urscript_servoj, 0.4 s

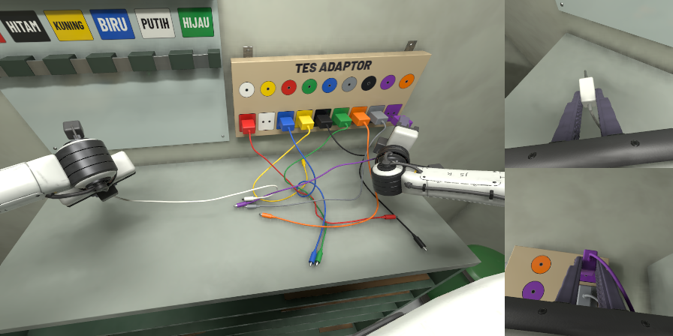R joints 35 80 -65 107 -21 -84 26, 491 -640 160, 58 -81 0, 0 0 -100, 23. L joints 85 29 -95 95 -138 86 95, 623 179 91, 61 28 -74, 41 -91 -1, 23. Torso joints 376. Base. Head -22 43. Camera 147 -31 501, 68 -27 -68, -38 -93 0
servoj([0.6061, 1.3942, -1.1369, 1.8654, -0.3650, -1.4690, 0.4515]) # right
rq_move(210) # right
servoj([1.4762, 0.5008, -1.6599, 1.6581, -2.4059, 1.4951, 1.6622]) # left
rq_move(210) # left
set_torso([0.376])
set_base([0.000, 0.000, 0.0000])
set_head([-0.3850, 0.7522])

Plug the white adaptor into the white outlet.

servoj([0.6104, 1.3836, -1.1344, 1.8519, -0.3676, -1.4628, 0.4466]) # right
rq_move(255) # right
rq_move(254) # left
set_head([-0.3839, 0.7521])
